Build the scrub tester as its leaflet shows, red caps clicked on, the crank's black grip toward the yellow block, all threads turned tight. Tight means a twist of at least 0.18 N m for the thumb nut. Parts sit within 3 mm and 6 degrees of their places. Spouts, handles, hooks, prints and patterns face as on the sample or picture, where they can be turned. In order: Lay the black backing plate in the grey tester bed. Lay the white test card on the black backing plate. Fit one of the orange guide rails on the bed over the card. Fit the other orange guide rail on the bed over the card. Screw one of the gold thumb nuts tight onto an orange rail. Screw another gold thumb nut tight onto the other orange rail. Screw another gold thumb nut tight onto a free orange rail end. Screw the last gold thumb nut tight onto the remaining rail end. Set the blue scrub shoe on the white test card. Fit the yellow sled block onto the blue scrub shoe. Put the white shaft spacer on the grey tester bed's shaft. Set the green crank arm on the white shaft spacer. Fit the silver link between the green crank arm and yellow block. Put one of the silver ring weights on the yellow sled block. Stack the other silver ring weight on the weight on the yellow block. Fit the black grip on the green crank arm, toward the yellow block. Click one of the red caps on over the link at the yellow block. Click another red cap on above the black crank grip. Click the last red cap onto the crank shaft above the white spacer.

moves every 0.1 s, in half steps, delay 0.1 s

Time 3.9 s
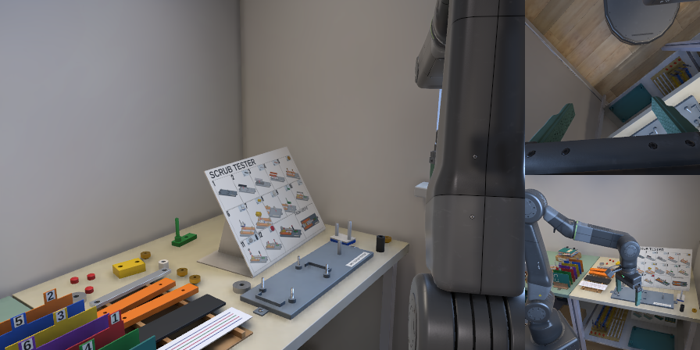C514 R593562453500600500404500471110e561464377

hold
R498500500 B501498504
B505492513
R500500500 B511485526
B517478539
B521471551
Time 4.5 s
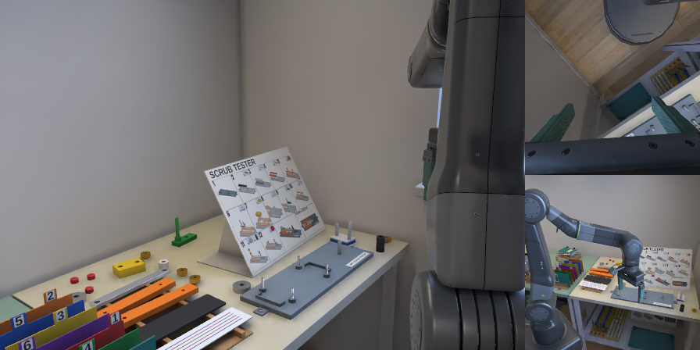C514 R591562459500600500406500465110e562464380

B525466560
B529463567
B531460572
B532459575
B532459575
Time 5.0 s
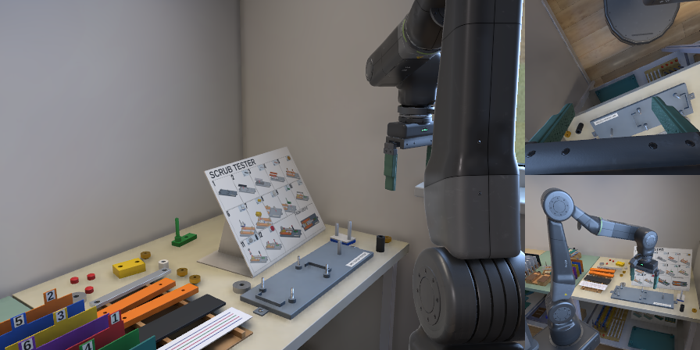C514 R575562484500600500417500444110e567464399

B531460572
B529463567
B526467560
B521472551
B516477540
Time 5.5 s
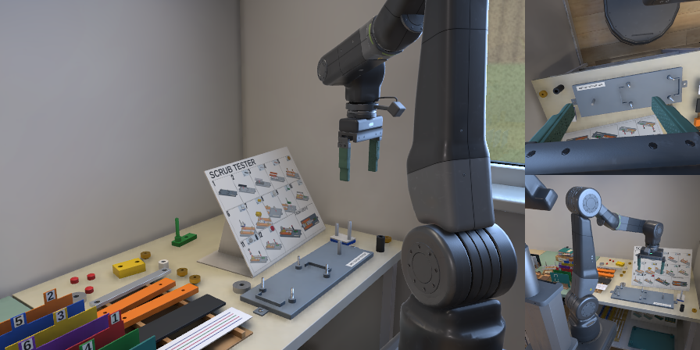C514 R553562505500600500434500424110e567464421

B511484528
B506492515
hold
hold
hold
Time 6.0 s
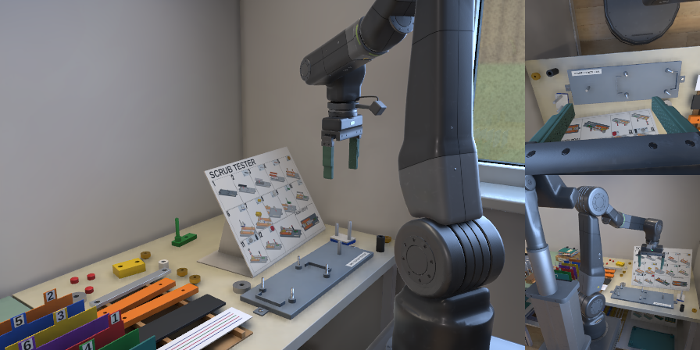C514 R546562509500600500440500420110e565464428

hold
hold
hold
R486502489500492500500
R470504479500484500500
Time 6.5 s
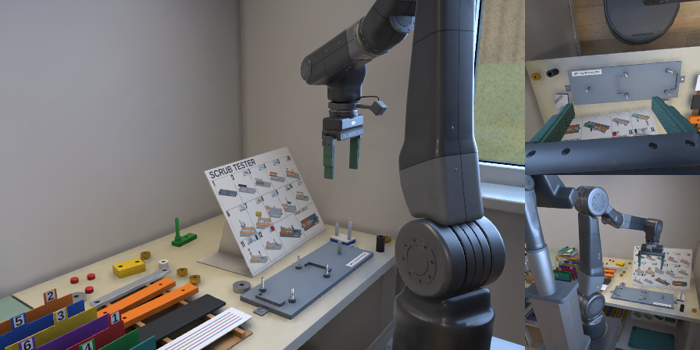C514 R546562509500600500441500420110e565464428

R455506469500476500500
R445508462500470500500
R438510455500466500500
R434510453500466500500
R434510453500466500500
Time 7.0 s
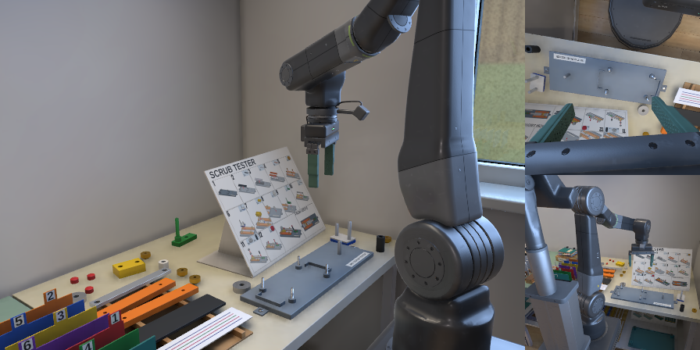C514 R532564500501600500464500407110e564463425

R434510456499464501500
R434510456499464501500
R435512455501464501500
R434512453501464501500
R435510455499464501500
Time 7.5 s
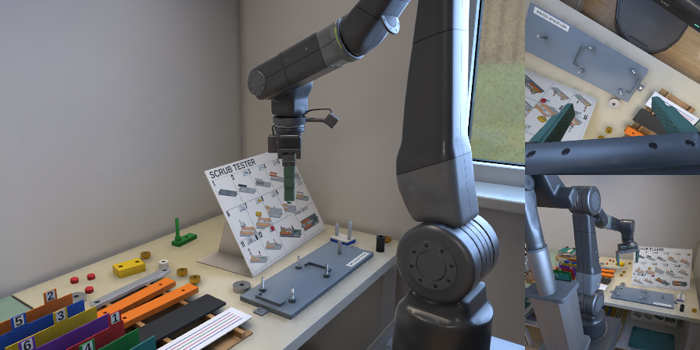C514 R514568487501600501497501400110e562463423

R434510456499464501500
R434510456499466501500
R435510455500466500500
R435510455500464500500
R435510455499464501500
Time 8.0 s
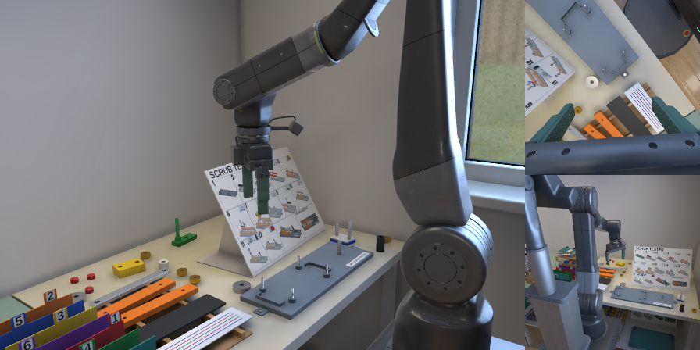C514 R495570475501600501531500405110e556464423

R434510456499464501500
R434510456499464501500
R435512455499466501500
R439510456500466500500
R443508460501468501500
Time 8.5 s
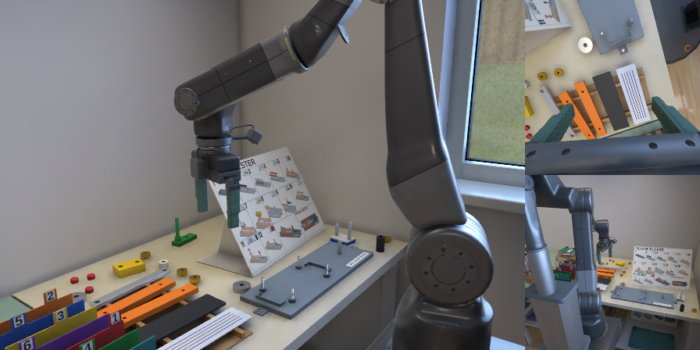C514 R477574463501600500561500420110e545466423

R453508467499474501500
R466504477499482501500
R482502487500490500500
hold
hold
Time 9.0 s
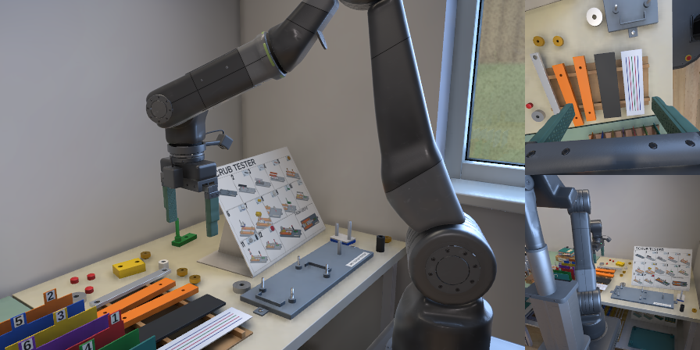C514 R467575456501600500574500433110e538468422

hold
hold
hold
R506498500
hold
hold
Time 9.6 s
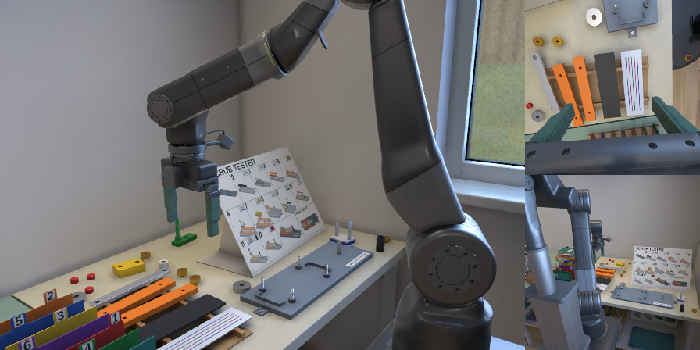C514 R468575457501600500574500433110e538468422

hold
R499514501499500501460
R497534506499498501460
R494564508500498500460
R494588508
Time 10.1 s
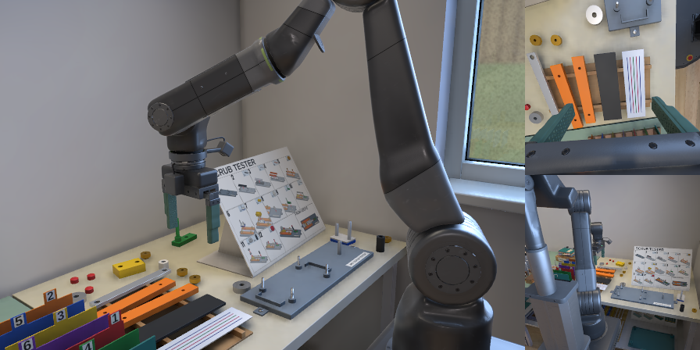C514 R467580457500600500575500434110e536469423

R494600508501498501462
R496598510
R499580507500498500500
R499558504500498500500
R501530501
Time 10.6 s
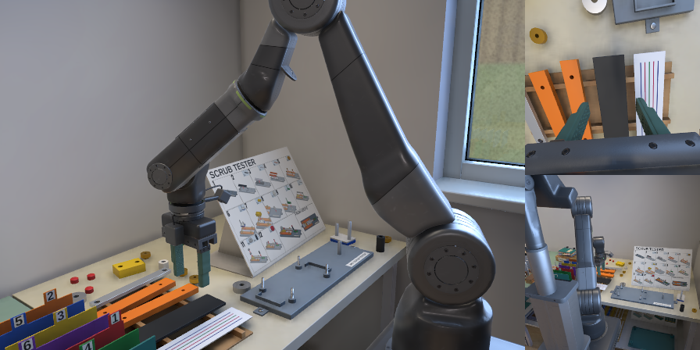C514 R465605460501600500576500435065e520477428

R503508500
hold
R501498499
hold
hold
R500516497500500500497
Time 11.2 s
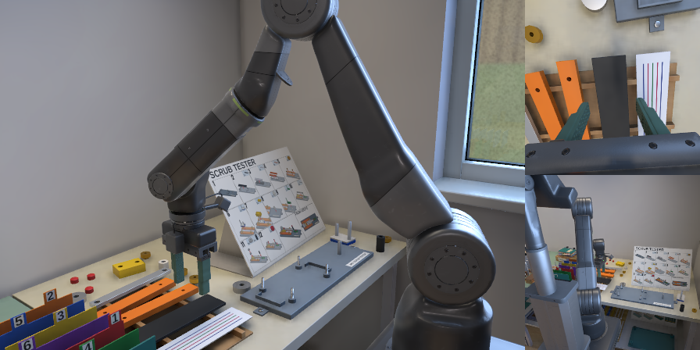C514 R465608460500600500576500435065e517479429

R497534497
R499548499
R501552499
R501542499
R501528499
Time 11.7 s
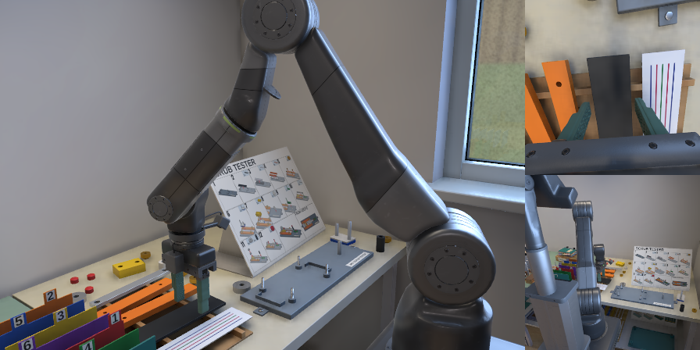C514 R465619459501600500576499435062e510484430

R503512500
R503504500
hold
R503498500500500500490
hold
hold
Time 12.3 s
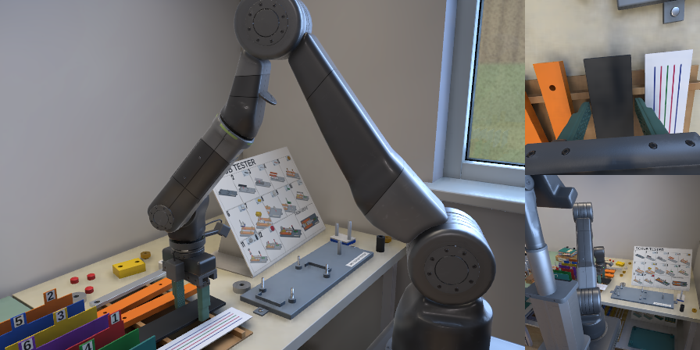C514 R465621459501600500576500435062e507486431

R500498500
hold
R501498499501500501491
hold
hold
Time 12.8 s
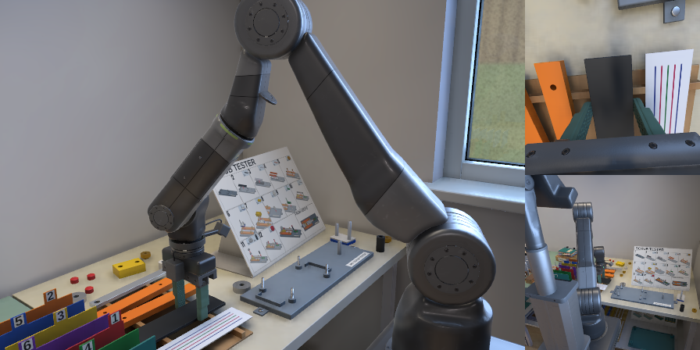C514 R464621459500600501576500435057e507486431

hold
R504482501
R508464506
R531456520
R555458535
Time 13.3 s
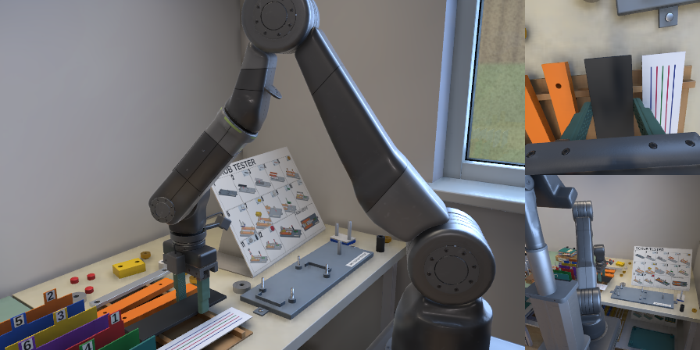C514 R466617460500600501576501435057e510483430

R572464547499498501500
R581470552
R583474555500498500500
R585478557501498499500
R585480557501498499500
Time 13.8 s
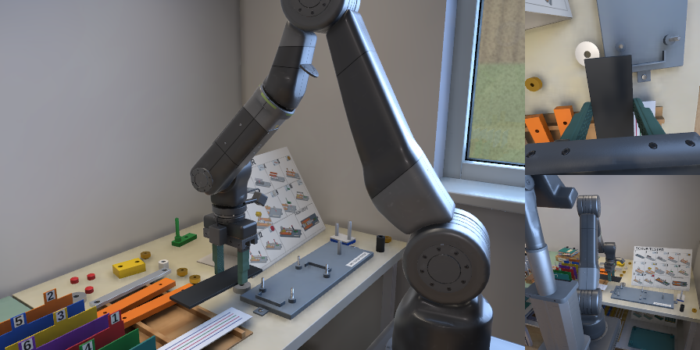C514 R486608474499600500577501436057e525476435

R586480555500498500500
R586484555500496500500
R588490557
R585500557501498499500
R583512555
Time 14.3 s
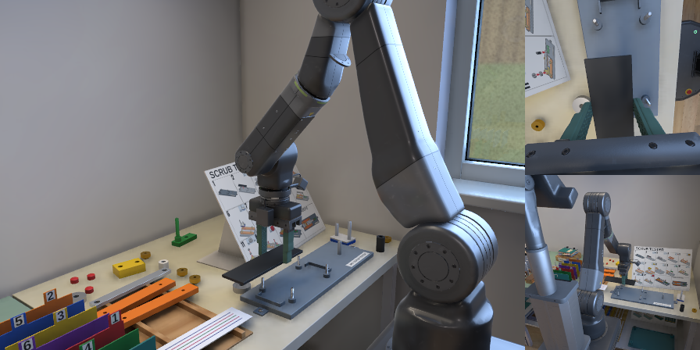C514 R509605490499600500579501438057e538472442

R573530548501498499500
R558546538
R534550523
R516544510500498500500
R504524501
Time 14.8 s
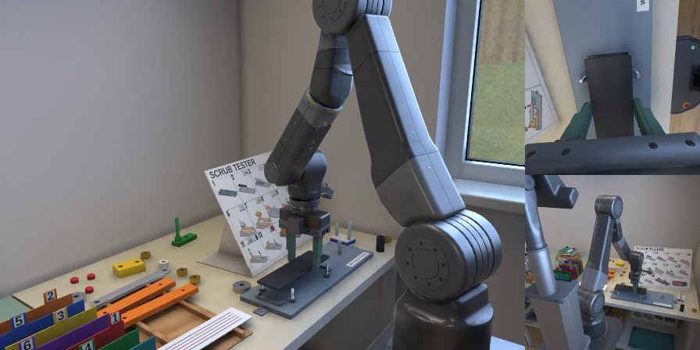C514 R524615500500600501579500439057e539476454

R501506499
hold
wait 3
R499498499
R497498497
hold
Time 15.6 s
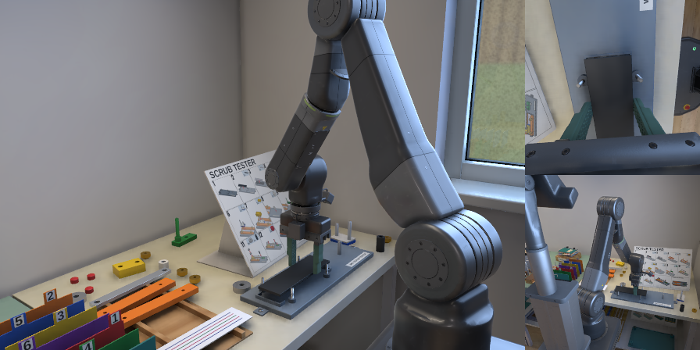C514 R525617500500600501580500440057e538478457

hold
hold
R501508499
R501518499
R501514499
R501506499
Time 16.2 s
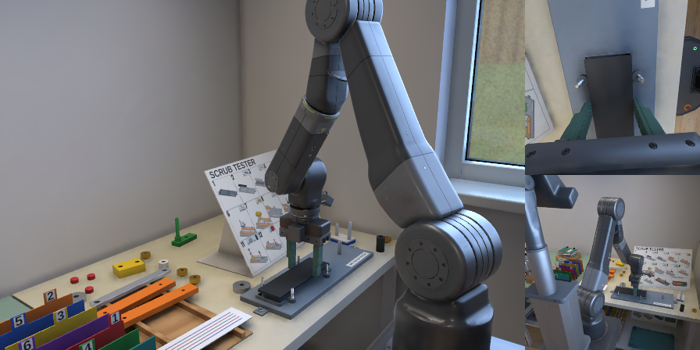C514 R524619500500600501580500440057e536479458

R500502497
R500502497
R501502499
R501502499
R501506499
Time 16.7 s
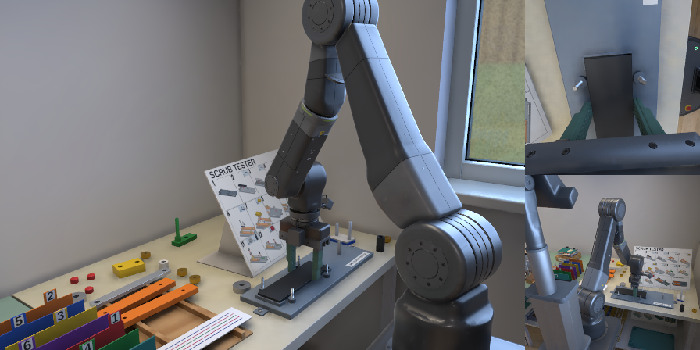C514 R524621500500600501580500440057e535480460

R500508497
R500506497
hold
hold
R500500500500500500510
